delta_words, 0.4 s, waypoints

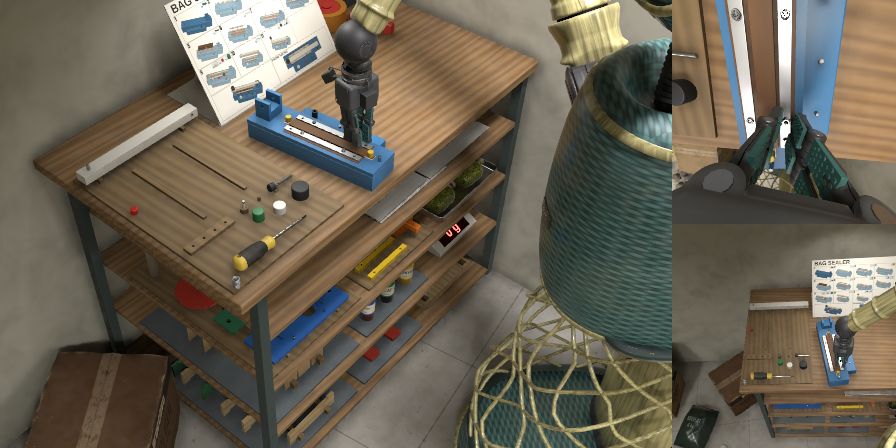R 53 1192 1493, 3 100 -4, 78 0 62, 15. Base. Camera 1276, 0 70 71, 100 0 0

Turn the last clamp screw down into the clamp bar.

R right 3 down 1 away 5 ccw 42 B500500500
